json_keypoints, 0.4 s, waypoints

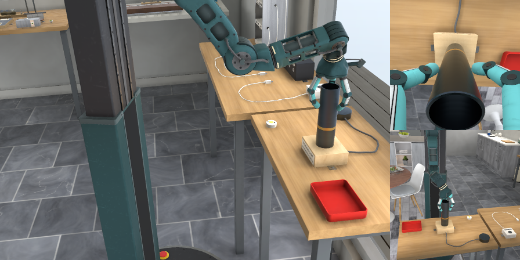R 526 176 997, 0 0 -100, -20 -98 0, 58, tips 0 -38 152, 33 19 153, -32 18 152. Base. Camera 366 -1100 1579, -18 86 -47, 98 18 -5
{"arm": {"points": [526.5, 175.9, 1117.0, 534.2, 214.1, 996.9, 518.7, 137.2, 997.1], "thumb": [0.0, -37.5, 152.0], "index": [33.4, 19.3, 152.6], "middle": [-31.6, 18.3, 152.3]}, "base": [0.0, 0.0, 0.000]}

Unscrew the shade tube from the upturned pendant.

{"arm": {"points": [526.0, 176.5, 1116.4, 556.7, 197.0, 996.5, 495.4, 156.5, 996.4], "thumb": [0.0, -34.9, 152.1], "index": [29.5, 16.8, 152.6], "middle": [-29.2, 17.4, 152.4]}}
